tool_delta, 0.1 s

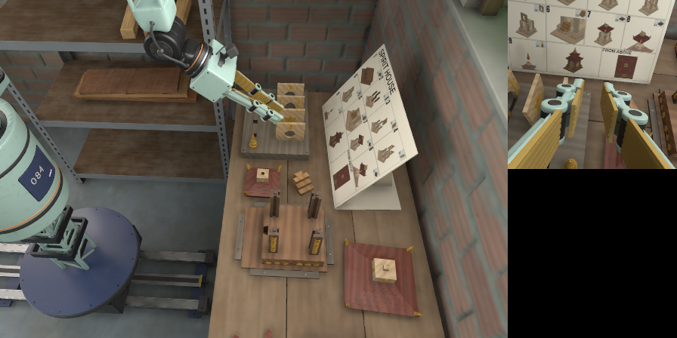R 40 728 728, 75 66 -5, -7 0 -100, 26. Camera 941, -2 81 59, 100 2 0

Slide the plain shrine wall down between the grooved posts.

R496448510501500500500
